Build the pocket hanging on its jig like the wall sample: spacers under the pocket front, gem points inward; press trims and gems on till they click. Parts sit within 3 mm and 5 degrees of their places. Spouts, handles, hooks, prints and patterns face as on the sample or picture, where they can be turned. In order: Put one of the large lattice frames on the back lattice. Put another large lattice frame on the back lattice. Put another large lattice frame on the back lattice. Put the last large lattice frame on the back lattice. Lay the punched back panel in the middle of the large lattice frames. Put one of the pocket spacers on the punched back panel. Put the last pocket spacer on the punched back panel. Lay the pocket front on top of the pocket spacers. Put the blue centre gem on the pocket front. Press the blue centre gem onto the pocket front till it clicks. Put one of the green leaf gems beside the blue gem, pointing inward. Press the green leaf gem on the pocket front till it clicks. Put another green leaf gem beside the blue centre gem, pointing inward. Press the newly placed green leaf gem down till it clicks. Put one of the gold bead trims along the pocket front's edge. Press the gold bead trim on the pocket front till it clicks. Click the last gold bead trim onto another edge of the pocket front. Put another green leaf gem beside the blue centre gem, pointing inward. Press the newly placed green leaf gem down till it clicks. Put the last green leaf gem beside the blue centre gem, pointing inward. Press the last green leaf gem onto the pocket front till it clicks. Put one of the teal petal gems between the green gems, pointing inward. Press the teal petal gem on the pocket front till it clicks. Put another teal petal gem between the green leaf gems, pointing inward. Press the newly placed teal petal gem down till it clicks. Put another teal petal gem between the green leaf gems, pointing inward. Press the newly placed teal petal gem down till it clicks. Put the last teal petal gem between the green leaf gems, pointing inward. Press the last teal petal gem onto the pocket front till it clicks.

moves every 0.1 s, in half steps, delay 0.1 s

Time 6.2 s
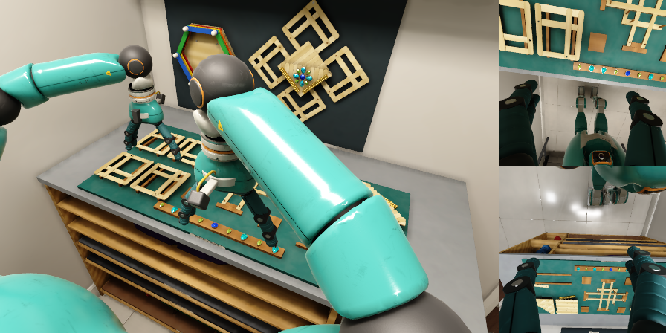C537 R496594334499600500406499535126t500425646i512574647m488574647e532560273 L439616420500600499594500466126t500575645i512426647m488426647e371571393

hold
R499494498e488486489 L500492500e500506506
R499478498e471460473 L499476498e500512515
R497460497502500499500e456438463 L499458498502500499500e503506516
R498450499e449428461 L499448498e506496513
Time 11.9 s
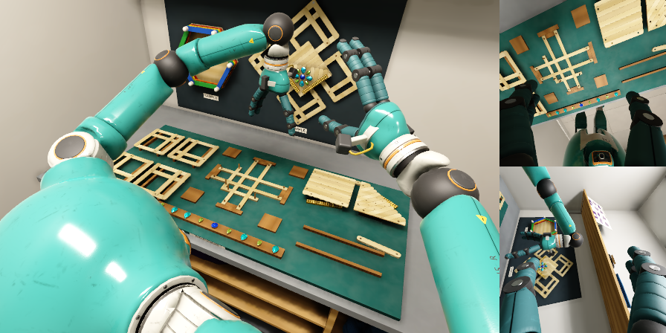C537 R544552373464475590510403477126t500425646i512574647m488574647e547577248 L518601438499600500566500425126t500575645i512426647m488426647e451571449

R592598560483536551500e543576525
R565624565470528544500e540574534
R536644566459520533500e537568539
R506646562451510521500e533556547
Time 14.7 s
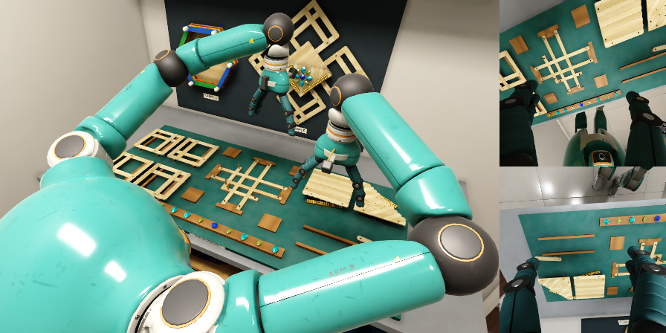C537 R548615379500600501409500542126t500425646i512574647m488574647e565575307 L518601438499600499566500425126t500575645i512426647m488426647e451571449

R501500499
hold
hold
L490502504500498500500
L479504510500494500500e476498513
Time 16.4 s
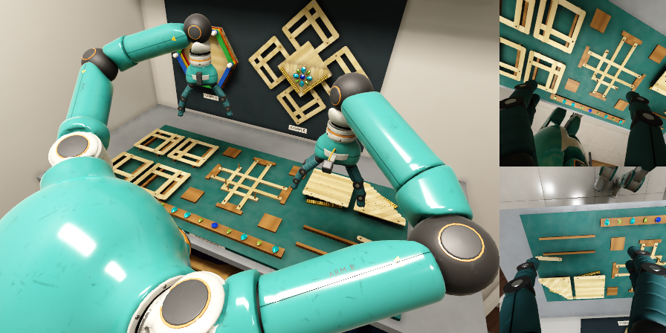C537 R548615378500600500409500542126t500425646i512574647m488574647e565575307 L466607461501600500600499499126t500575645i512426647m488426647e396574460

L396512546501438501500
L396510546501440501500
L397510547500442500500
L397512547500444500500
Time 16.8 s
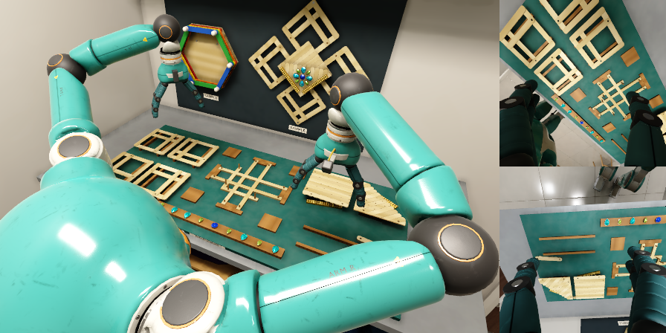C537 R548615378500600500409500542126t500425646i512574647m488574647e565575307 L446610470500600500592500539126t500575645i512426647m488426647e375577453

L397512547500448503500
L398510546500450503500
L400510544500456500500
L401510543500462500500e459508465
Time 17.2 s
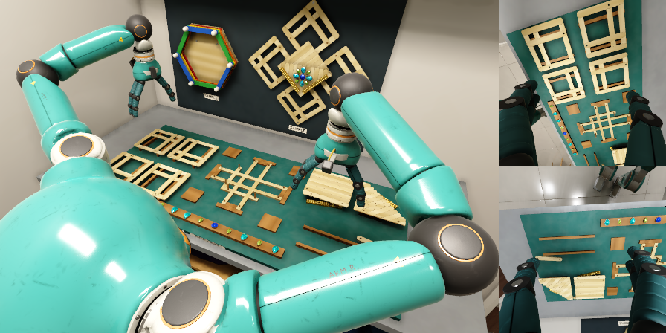C537 R548615378500600500409500542126t500425646i512574647m488574647e565575307 L421612481500600500565500576126t500575645i512426647m488426647e361578444

L415510537501470501500e470508473
L434508530501478501500e480502480
L455504520501486501500e487502487
L473502513501492501500
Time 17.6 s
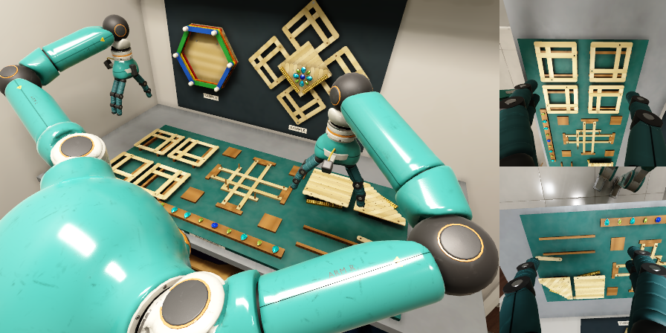C537 R548615378500600500409500542126t500425646i512574647m488574647e565575307 L402614489500600500545500589126t500575645i512426647m488426647e354579437

L489502506
hold
hold
hold
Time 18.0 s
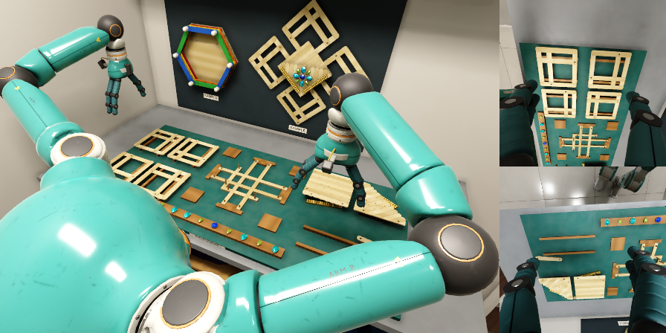C537 R548615378500600500409500542126t500425646i512574647m488574647e565575307 L399615491500600500542500591126t500575645i512426647m488426647e353580436

Lt500502499i500498499m500498499
Lt500509495i500491496m500491496
Lt500518488i500481489m500481489
Lt500524483i500476485m500476485
Lt500520484i500479485m500479485
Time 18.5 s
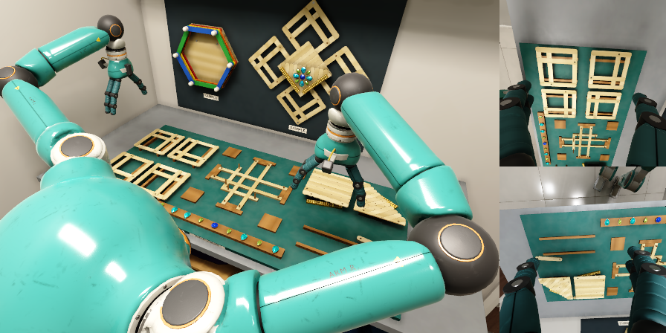C537 R548615378500600500409500542126t500425646i512574647m488574647e565575307 L399615491500600500542500591126t500586639i512415641m488415641e353580436

hold
Lt500504495
Lt500501498
hold
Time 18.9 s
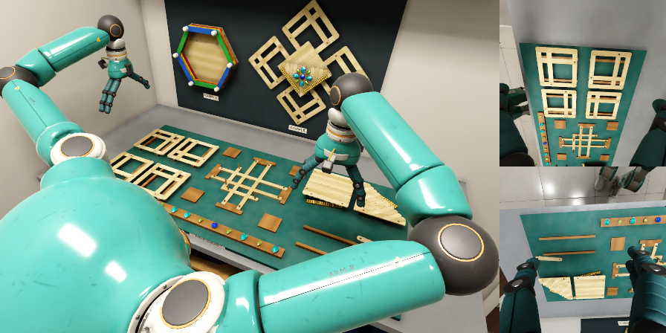C537 R548615378500600500409500542126t500425646i512574647m488574647e565575307 L399615491500600500542500591126t500602626i512398629m488398629e353580436

L504502501t500492507i500510506m500510506
L513510501t500497503i500502502m500502502
L527522501t500487510i500511508m500511508
L544534504t500496504i500505503m500505503
L562548505t500496503i500503501m500503501
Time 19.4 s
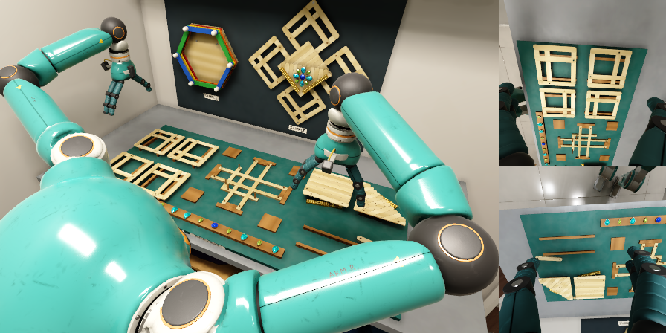C537 R548615378500600500409500542126t500425646i512574647m488574647e565575307 L402617491500600500542500591126t500596630i512403633m488403633e354580437

L578562507499500499500t500498502i500501499m500501499
L586570507i500502501m500502501
L591572508t500496503
L591572508t500480510i500516508m500516508
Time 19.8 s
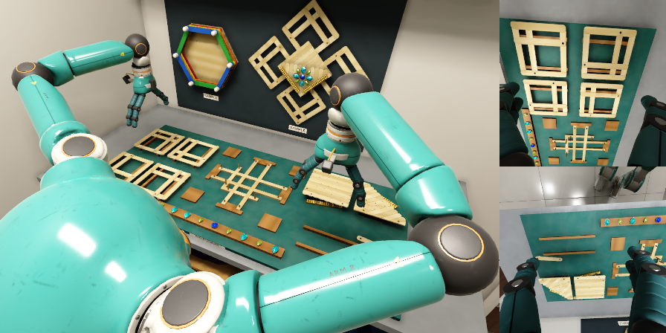C537 R548615378500600500409500542126t500425646i512574647m488574647e565575307 L415628492500600500542500591126t500592634i512408635m488408635e361579445

L592572507t500495503i500505503m500505503
L586572507t500503498i500499500m500499500
L581568507
L564562504t500507496e550512527
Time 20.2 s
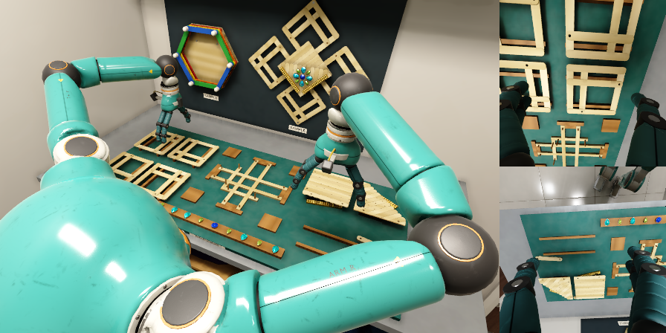C537 R548615378500600500409500542126t500425646i512574647m488574647e565575307 L437646494499600500541501591126t500583640i512415639m488415639e375582454

L540558503e534508517
L520546503
L507536501
L500522500
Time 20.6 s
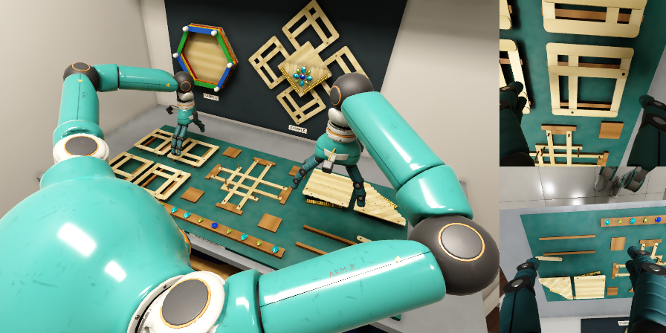C537 R548615378500600500409500542126t500425646i512574647m488574647e565575307 L447657495499600500541500591126t500590636i512411638m488411638e384585459

L500508500
hold
hold
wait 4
L500510503499502499500
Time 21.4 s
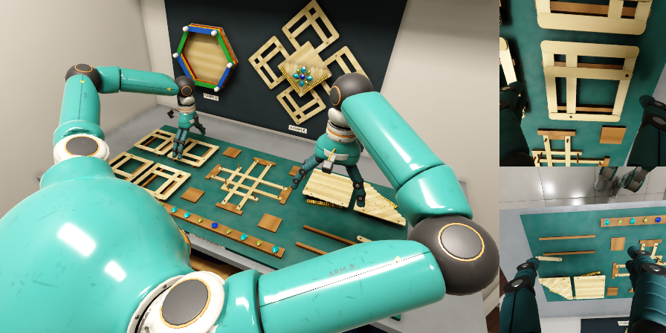C537 R548615378500600500409500542126t500425646i512574647m488574647e565575307 L447661495500600500541500591126t500590636i512411637m488411637e384585460

L501520507
L503530508500502500500
L504534507
L503530506
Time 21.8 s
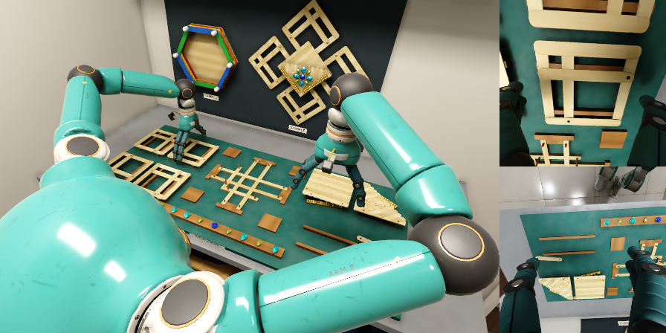C537 R548615378500600500409500542126t500425646i512574647m488574647e565575307 L448665496500600499542500591126t500590636i512411637m488411637e385587460

L500522503
L500512500
hold
hold
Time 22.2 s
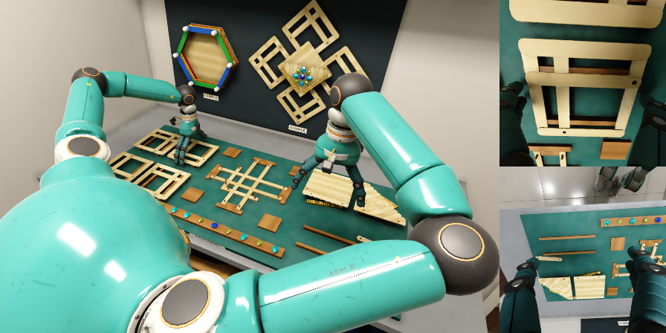C537 R548615378500600500409500542126t500425646i512574647m488574647e565575307 L448670497500600500543500591126t500590636i512411637m488411637e387588461

Lt500497503i500506504m500506504
Lt500489507i500507504m500507504
Li500507504m500507504
Lt500494504i500506504m500506504
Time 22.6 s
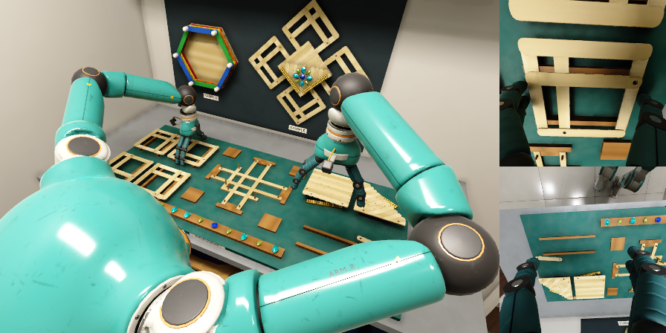C537 R548615378500600500409500542126t500425646i512574647m488574647e565575307 L448670497500600500543500590126t500585640i512416640m488416640e387588461

Lt500502499i500499500m500499500
Lt500499500i500502501m500502501
Lt500494502i500504501m500504501
Lt500494503i500505502m500505502
Lt500494503i500505502m500505502
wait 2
L500492500
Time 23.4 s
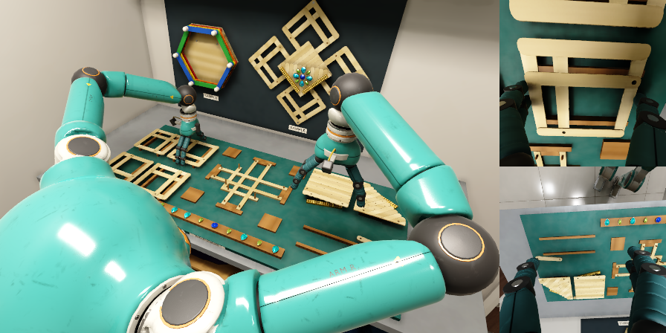C537 R548615378500600500409500542126t500425646i512574647m488574647e565575307 L448670497500600500543500590126t500582641i512418641m488418642e387588461

L500480500500502500500
L501460501500506500500
L504446501500514500500
L518442496500536500500
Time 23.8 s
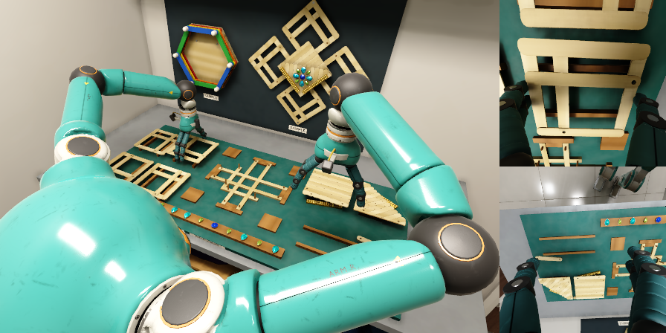C537 R548615378500600500409500542126t500425646i512574647m488574647e565575307 L448664497500600500546500589126t500582641i512418641m488418642e386587461

L537450489499560501500
L561470481499574501500
L575490476500580500500e554500514
L581500476500582500500
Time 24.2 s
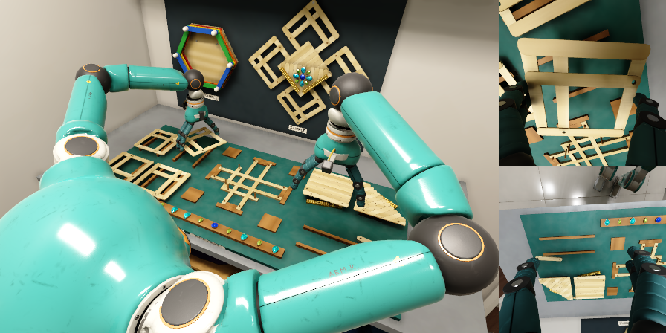C537 R548615378500600500409500542126t500425646i512574647m488574647e565575307 L458655494500600499581501559126t500582641i512418641m488418642e390586462

L578500476500582500500
L578500476501580499500
L581502476501580499500
L585502474500576500500
